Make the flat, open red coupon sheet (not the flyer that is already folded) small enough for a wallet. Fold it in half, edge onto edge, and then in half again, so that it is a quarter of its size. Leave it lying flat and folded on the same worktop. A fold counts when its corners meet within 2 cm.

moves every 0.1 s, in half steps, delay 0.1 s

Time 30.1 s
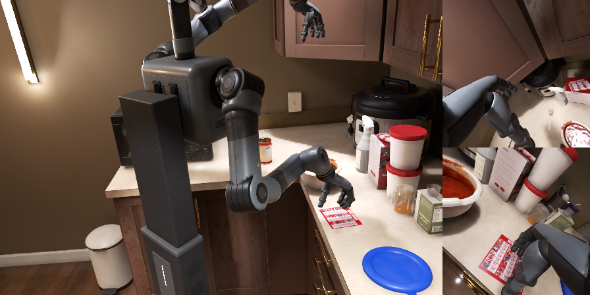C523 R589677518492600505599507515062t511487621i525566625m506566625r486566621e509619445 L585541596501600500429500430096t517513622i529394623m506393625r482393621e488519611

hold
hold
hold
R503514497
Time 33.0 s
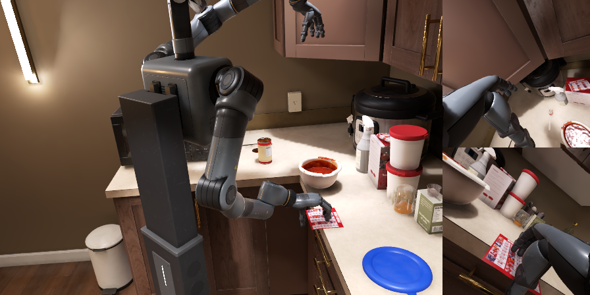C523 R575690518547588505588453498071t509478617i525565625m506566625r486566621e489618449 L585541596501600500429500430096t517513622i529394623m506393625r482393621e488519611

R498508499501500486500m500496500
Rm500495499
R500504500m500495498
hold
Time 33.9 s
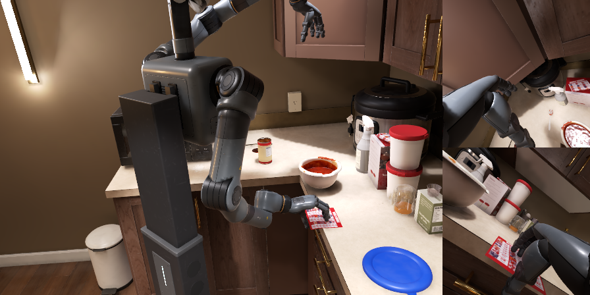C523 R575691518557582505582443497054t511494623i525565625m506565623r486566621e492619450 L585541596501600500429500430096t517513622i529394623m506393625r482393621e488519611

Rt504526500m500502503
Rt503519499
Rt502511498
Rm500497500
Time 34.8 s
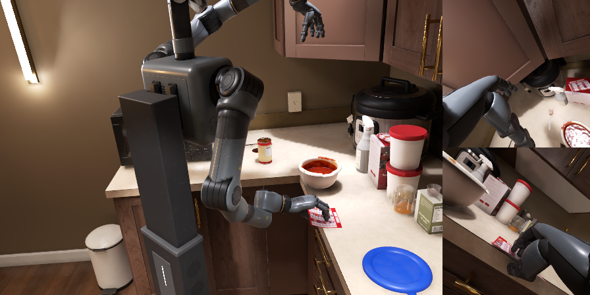C523 R575691518558582505582443497023t516526623i525565625m506564624r486566621e492619450 L585541596501600500429500430096t517513622i529394623m506393625r482393621e488519611

Rm500498500
Rm500502503
R501502498500500506500m500502504
R505500498499500519500m500503504
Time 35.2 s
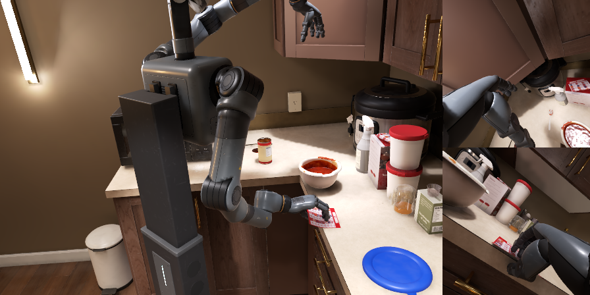C523 R575691518557582505582443497022t516526623i525565625m506563622r486566621e492619450 L585541596501600500429500430096t517513622i529394623m506393625r482393621e488519611

R507498498500500528500m500504504
R508498497500498532500m500503502
R510498497500498532500e492496499
R510498497500498532500m500499498
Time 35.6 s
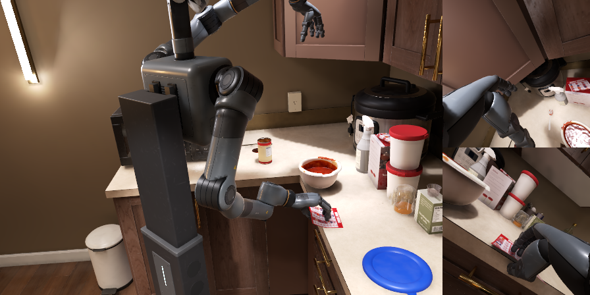C523 R575690518542590505591458498024t516526623i525565625m506567626r486566621e488618450 L585541596501600500429500430096t517513622i529394623m506393625r482393621e488519611

R510498497501498535500m500497497
R507498498501498535500
R507498498500498532500m500498500
R506496500500498532500m500500501
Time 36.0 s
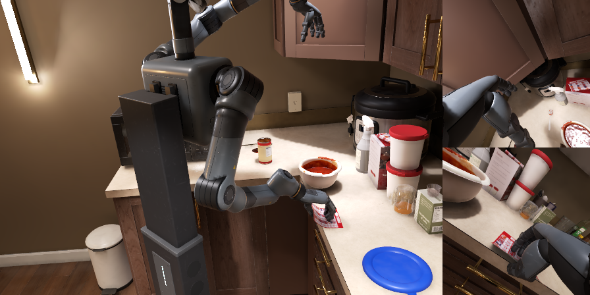C523 R576689518522597506598478499024t516526623i525565625m506566624r486566621e488618450 L585541596501600500429500430096t517513622i529394623m506393625r482393621e488519611

R506498500500498532500
R504498500499498530500
R504500500500500522500
R503502499500500511500
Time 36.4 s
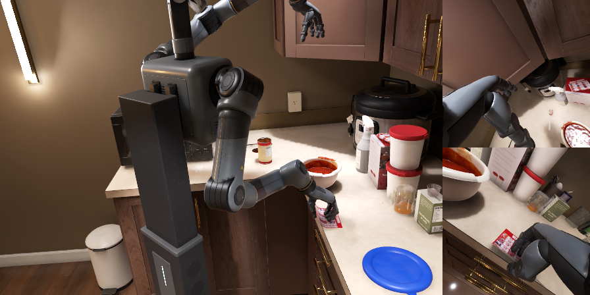C523 R577688518496600506600504501023t516526623i525565625m506565624r486566621e495620449 L585541596501600500429500430096t517513622i529394623m506393625r482393621e488519611

hold
hold
Rt501505500
Rt504524496
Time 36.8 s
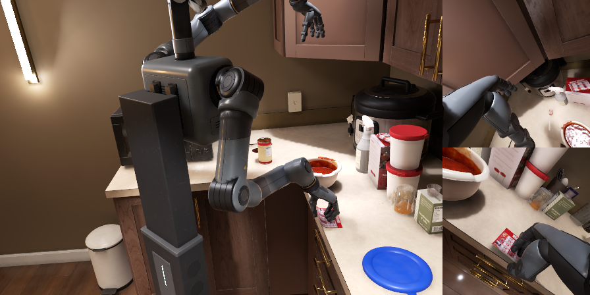C523 R577688518491599506600509502023t516526623i525565625m506565624r486566621e497620449 L585541596501600500429500430096t517513622i529394623m506393625r482393621e488519611

Rt505527494
hold
hold
hold
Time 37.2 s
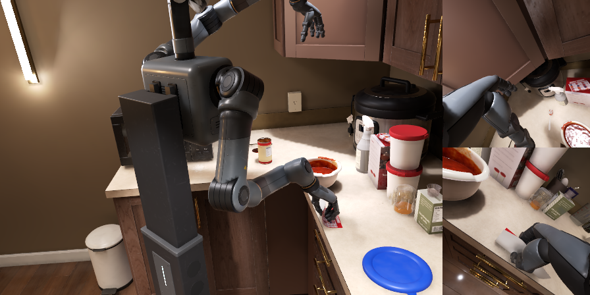C523 R577688518491599506600509502000t521550619i525565625m506565624r486566621e497620449 L585541596501600500429500430096t517513622i529394623m506393625r482393621e488519611

hold
hold
hold
R504502500499500514500
R509502499500500528500
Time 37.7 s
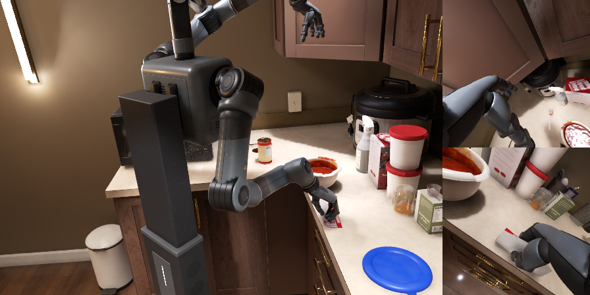C523 R577688518491599506600509502000t521551619i525566625m506565624r486566621e497620449 L585541596501600500429500430096t517513622i529394623m506393625r482393621e488519611

R513502499499498534500
R512502498500498537500
R511502500500498539500
R511502500498498538500
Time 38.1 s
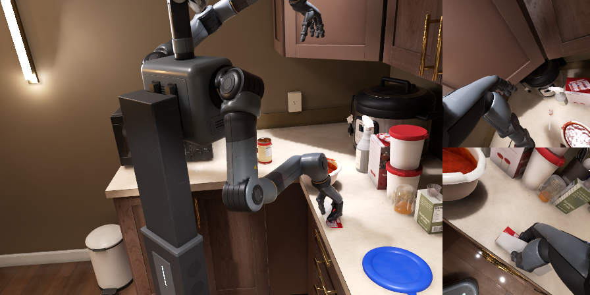C523 R578687518465594506594535503000t521550619i525565625m506565624r486566621e506622450 L585541596501600500429500430096t517513622i529394623m506393625r482393621e488519611

R511504500499498534500e554508515
R509504499499500530500
R504504500500500517500
R501504498500500506500m500501501
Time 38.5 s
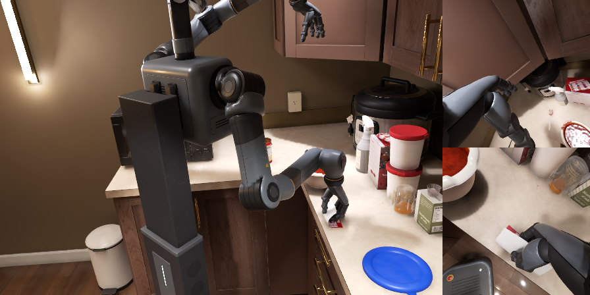C523 R580686518446584505584554504000t521550619i525565625m506565624r486566621e517624454 L585541596501600500429500430096t517513622i529394623m506393625r482393621e488519611

Rm500503502
R498506499
Rm500504502
Rm500504501
R500506500498506499500
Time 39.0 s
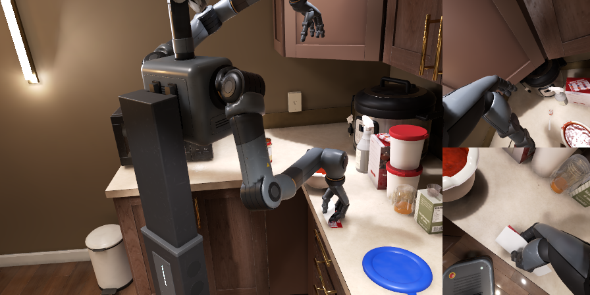C523 R580686518444583504583556505000t521551619i525566625m506565625r486566621e519624454 L585541596501600500429500430096t517513622i529394623m506393625r482393621e488519611

R503506499499520497500m500505500
R506506500498530495500
R509506499498534493500
R509506499499536491500m500505501
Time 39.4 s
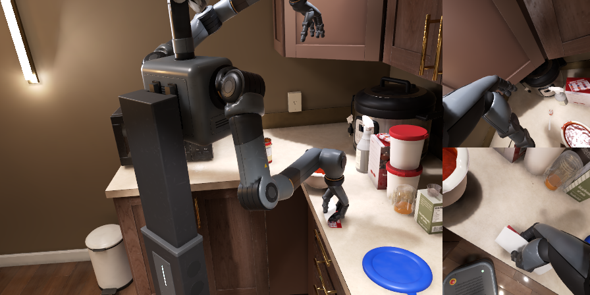C523 R580686519447584510584554494000t521551619i525566625m506566624r486566621e516625455 L585541596501600500429500430096t517513622i529394623m506393625r482393621e488519611

R511506500497536492500
R511506500495536491500m500504502
R511506500495538491500m500502502
R510506502497538492500m500500501
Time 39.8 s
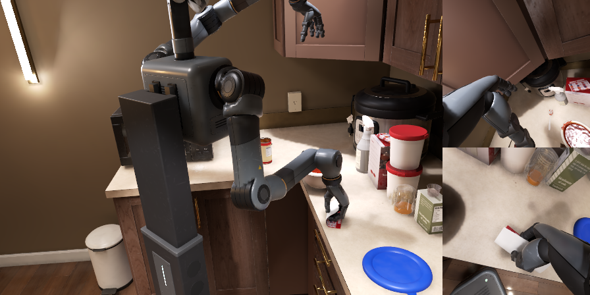C523 R583686519457588521583548472000t521551619i525565625m506566624r486566621e511627459 L585541596501600500429500430096t517513622i529394623m506393625r482393621e488519611

R510506502494536493500e491506516
R511506500494536493500e505502504
R511506500494536493500m500501500e507502505
R511506500494536493500e506504511
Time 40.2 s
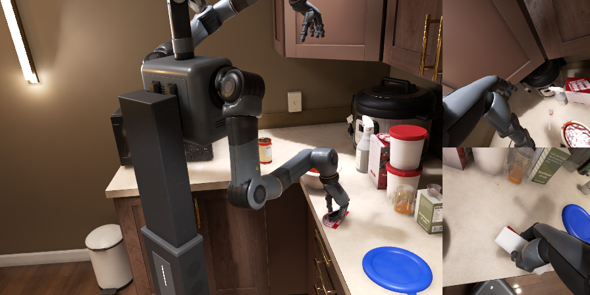C523 R585686520468590529575542449000t521551619i525565625m506565624r486566621e510628463 L585541596501600500429500430096t517513622i529394623m506393625r482393621e488519611

R513506501492536493500e511504511
R513506501491536494500e515504512
R512506503491536494500e513506516
R513506501491536494500e517504516
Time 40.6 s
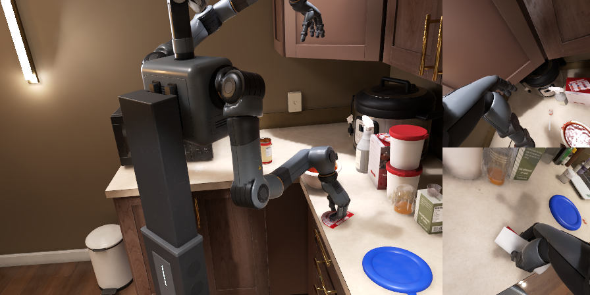C523 R588687521481593531561536429000t521551619i525565625m506565624r486566621e512629465 L585541596501600500429500430096t517513622i529394623m506393625r482393621e488519611

R513506501493536495500e519504516
R513506501491536496500e515508527
R511506500491536496500m500500501e513508531
R513506501491536496500e521504523
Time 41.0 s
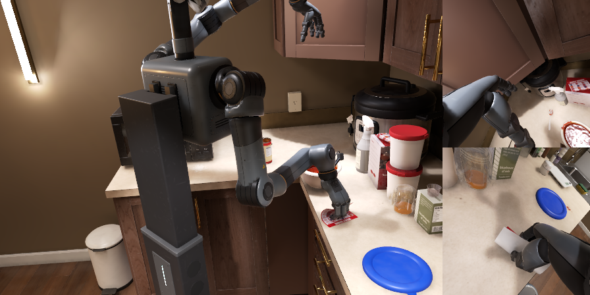C523 R590687521492595529541530414000t521551619i525565625m506565624r486566621e516630469 L585541596501600500429500430096t517513622i529394623m506393625r482393621e488519611

R513506501491536496500e525504523
R513506499492534499500m500501500e525504525
R513506499492532499500e526500521
R511506500494524498500e523498511
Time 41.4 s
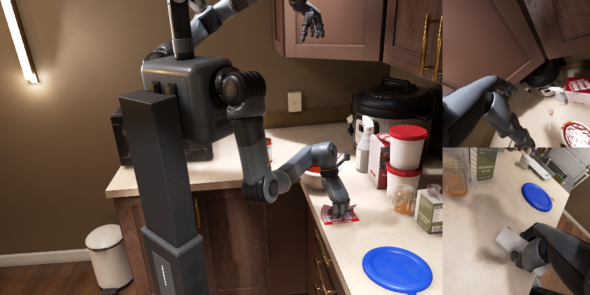C523 R593687521500597525521524405000t521551619i525565625m506564624r486566621e520631474 L585541596501600500429500430096t517513622i529394623m506393625r482393621e488519611

R504506500498512499500e512500503
hold
hold
Ri500502501
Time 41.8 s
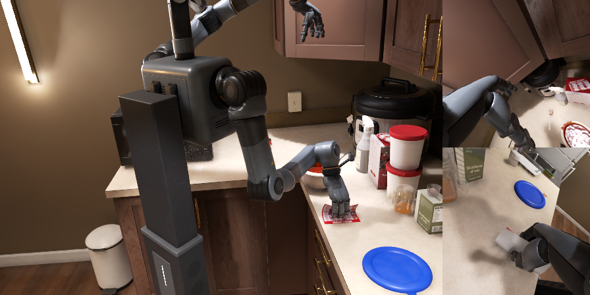C523 R594687521504598522508521403000t521551619i525565625m506565624r486566621e524631476 L585541596501600500429500430096t517513622i529394623m506393625r482393621e488519611

Rt496481505
Rt495473504i500502500
Rt494469504
Rt495471500i500504500
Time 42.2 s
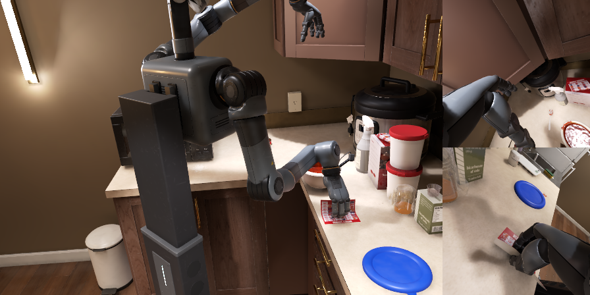C523 R594687521504598522508521403012t518536623i525564625m506565624r486566621e524631476 L585541596501600500429500430096t517513622i529394623m506393625r482393621e488519611

Rt497480500i500502501
Ri500501501
hold
Ri500502501
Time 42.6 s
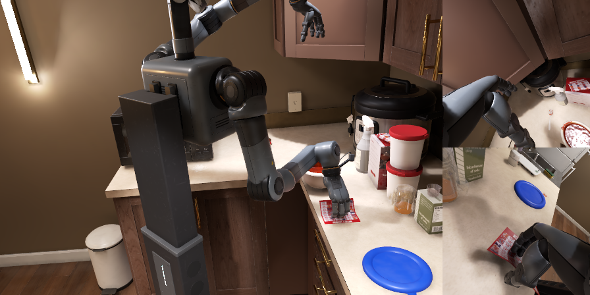C523 R594687521504598522508521403040t514508623i525564624m506565624r486566621e524631476 L585541596501600500429500430096t517513622i529394623m506393625r482393621e488519611

Ri500504501
Ri500505501
Ri501506501
Ri501507501
Ri501508501
R503498499
R503482499i501508502
R503460503i500501501
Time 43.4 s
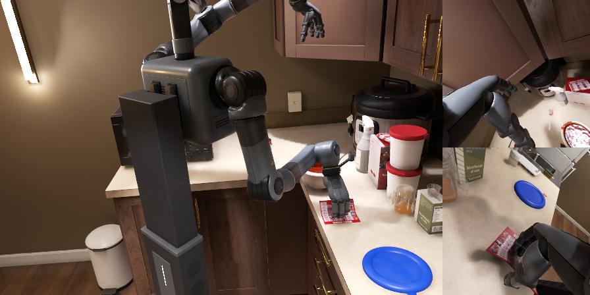C523 R594687521503598522508521403044t513506623i525569625m506566624r486566621e524631476 L585541596501600500429500430096t517513622i529394623m506393625r482393621e488519611

R500438511498500499500i500495499
R499434513498488499500i499494499
R499452504496462500500i500496499e517490468
R498474493493444502500e518484443
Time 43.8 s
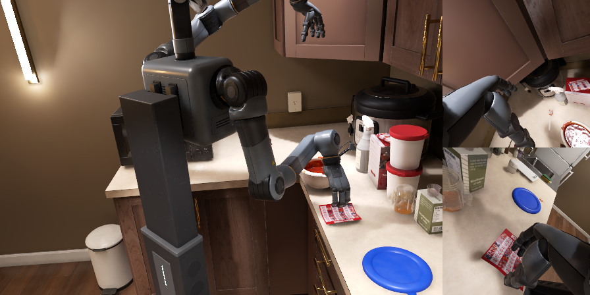C523 R595675523503598521511521403044t513506623i525568625m506566624r486566621e524631476 L585541596500600500429500430096t517513622i529394623m506393625r482393621e488519611

R499488487493438502500e515480435
R498496484493436502500e512476432
R498498484494436500500e512472432
R496496488494436500500e512468432
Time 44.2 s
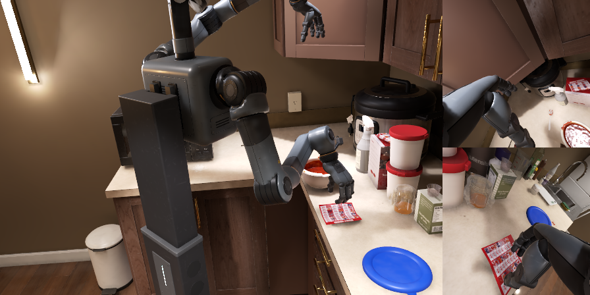C523 R594672521494599514553516417043t513506623i525566625m506566624r486566621e528627463 L585541596501600500429500430096t517513622i529394623m506393625r482393621e488519611

R497496492494436498500e513464434
R499498497497436497500
R500500500499436497500
R500500500501436498500
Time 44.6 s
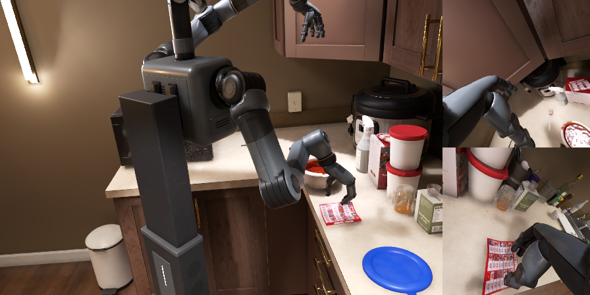C523 R593671518490599505587511451043t513506623i525566625m506566624r486566621e531619449 L585541596501600500429500430096t517513622i529394623m506393625r482393621e488519611

R500500500501436496500e516444444
R500498500501436496500
R500500500501436496500
R500500500501438496500
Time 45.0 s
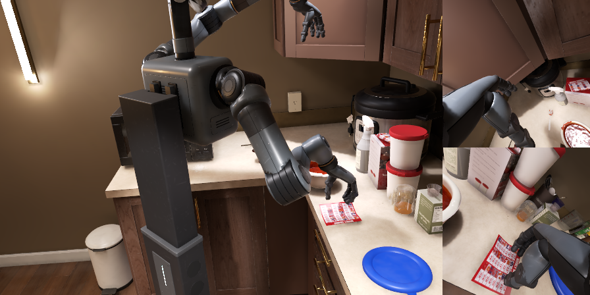C523 R593671518490600500599509492043t513506623i525566625m506566624r486566621e535608437 L585541596501600500429500430096t517513622i529394623m506393625r482393621e488518611

R500498500503438497500e526434461
R499498497505436498500
R500498496507436498500
R498498495509436499500
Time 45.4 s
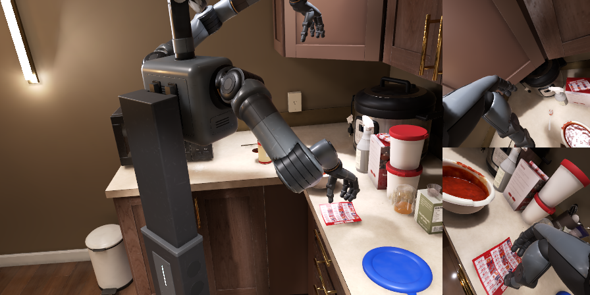C523 R593671518494600497589507546043t513506623i525566625m506566624r486566621e540594429 L585541596501600500429500430096t517513622i529394623m506393625r482393621e488519611

R497498497509436499500
R499498497509436499500
R498500499508436501500
R498500499506446500500
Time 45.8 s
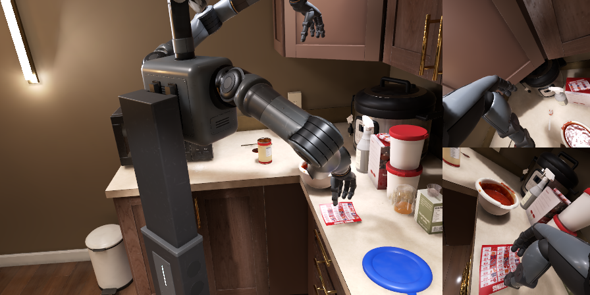C523 R592671518495600500556503583043t513506623i525566625m506566624r486566621e551576427 L585541596501600500429500430096t517513622i529394623m506393625r482393621e488519611

R503498497504462500500
R501498498502474501500
R498498499502478501500
R497500501502478501500
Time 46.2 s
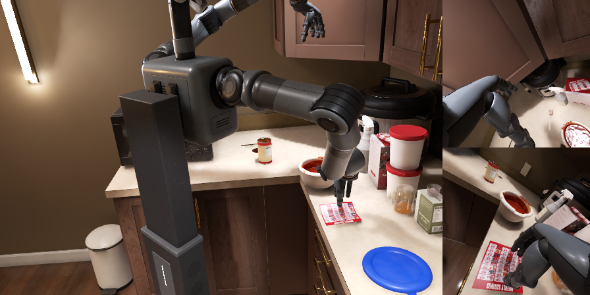C523 R592671517495600501526500596043t513506623i525566625m506566624r486566621e563562434 L586541596500600500429500430096t517513622i529394623m506393625r482393621e488519611

R498500499502478501500
R500498500504478500500
R499500497504474500500
R495502496502476501500e516494519
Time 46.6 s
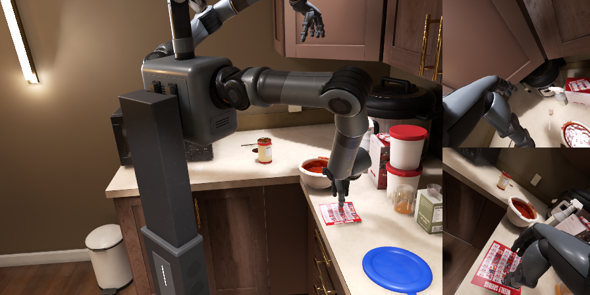C523 R592671517495600503512498599043t513506623i525566625m506566624r486566621e570555442 L585541596501600500429500430096t517513622i529394623m506393625r482393621e488519611

R495500496499488502500
hold
hold
hold
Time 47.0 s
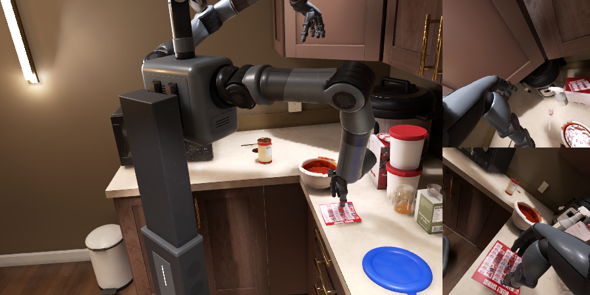C523 R591671517494600503500497600043t513506623i525566625m506566624r486566621e572554444 L585541596500600500429500430096t517513622i529394623m506393625r482393621e488518611

Ri501512500m500512500r499512500
Ri502518502m500514502r498517502
Ri502518501m500518503r498518502
Ri502518499m500518502r498518500
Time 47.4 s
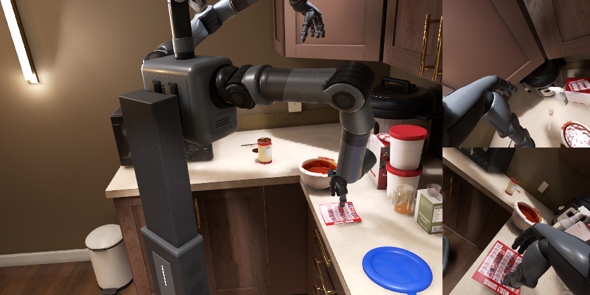C523 R591671517494600503500497600053t513506623i526577626m506575625r485577622e572554444 L585541596501600500429500430096t517513622i529394623m506393625r482393621e488518611

R500500500i502518498m500519501r498518498
Ri502518497m500519499r498518497
Ri502518495m500519497r498518496
Ri502517493m500519496r498518494
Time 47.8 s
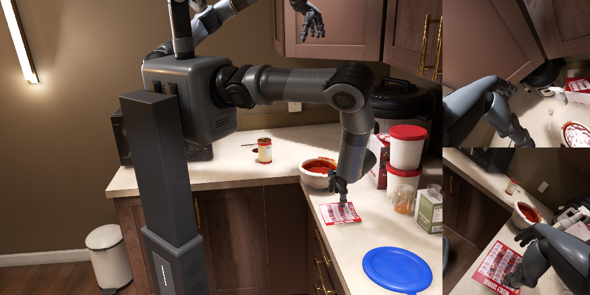C523 R591671517494600503500497600077t513506623i529600624m506599627r483600621e572554444 L585541596501600500429500430096t517513622i529394623m506393625r482393621e488518611

Ri502517492m500519494r498516494
Ri501513493m500517494r499512495
Ri501509495m500513495r499508496
Rm500508497r499506497
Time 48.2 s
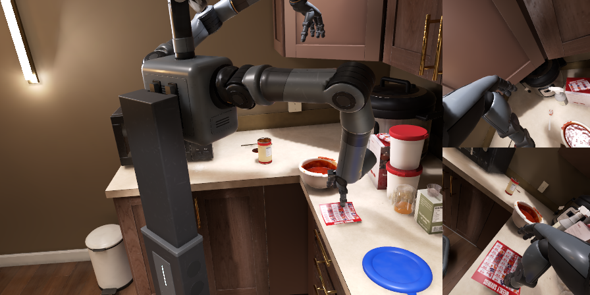C523 R591671517494600503500497600096t513506623i531622615m506624621r481621615e572554444 L585541596500600500429500430096t517513622i529394623m506393625r482393621e488518611

Rt498492500i499491506m500490504r501492505
Rt497484499m500486506r502484508
Rt498487499i499489507m500487505
Rt499491498i499491504m500491501
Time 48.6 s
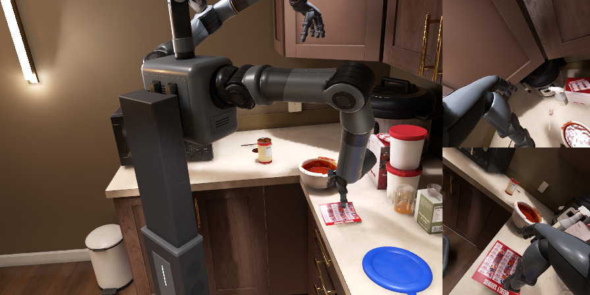C523 R591671517494600503500497600096t512498624i530618618m506621623r481617618e572554444 L585541596501600500429500430096t517513622i529394623m506393625r482393621e488518611

Rm500494500
Rm500496500
hold
hold
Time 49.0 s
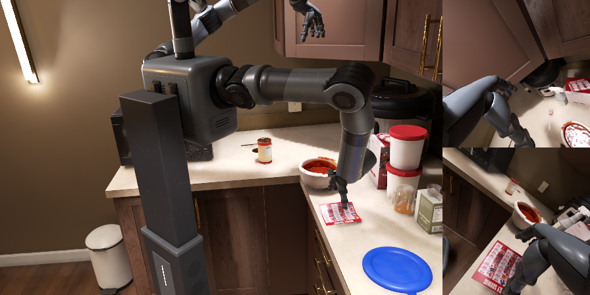C523 R591671517494600503500497600096t511490622i529606623m506612624r482610620e572554444 L585541596501600500429500430096t517513622i529394623m506393625r482393621e488518611

hold
hold
R500516506
R499532513503498499500
R501544520504498500500
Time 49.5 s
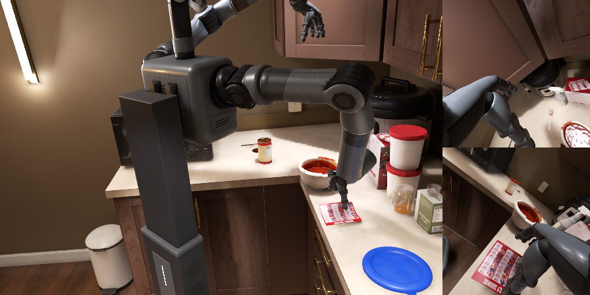C523 R591672517494600503500497600096t511489622i529605624m506611624r482610620e572556445 L585541596501600500429500430096t517513622i529394623m506393625r482393621e488518611

R503548520
R502542516503500499500
R500534511503500499500
R498526506
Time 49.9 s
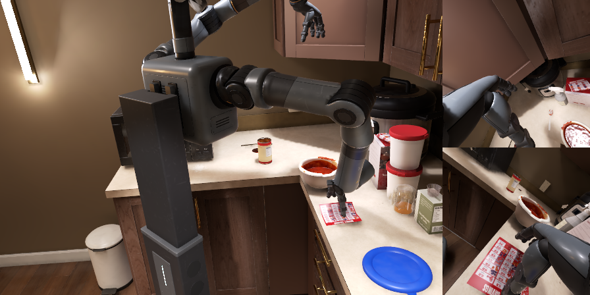C523 R592681521494600505499495600096t511489622i529605624m506611624r482610620e574566447 L585541596501600500429500430096t517513622i529394623m506393625r482393621e488518611

R499520504
R500518500
R500516500
R500510500
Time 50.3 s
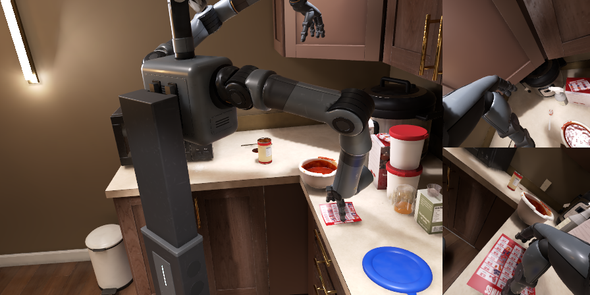C523 R592687522494600506499494600096t511489622i529605624m506611624r482610620e574571448 L585541596501600500429500430096t517513622i529394623m506393625r482393621e488518611

hold
hold
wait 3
R501506498
hold
